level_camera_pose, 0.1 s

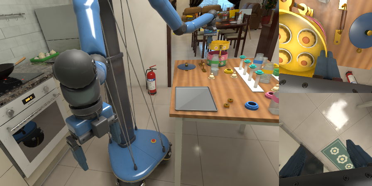R -134 318 293, 0 100 0, 67 0 74, 94. L 549 347 1369, 0 100 0, -97 0 24, 4. Base. Camera 519, -5 48 88, 99 10 0
R467580323500600500567500574094 L637587592500600500403500524004 B500500500

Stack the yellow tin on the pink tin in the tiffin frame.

R466580323 L637590592500600500403500524000
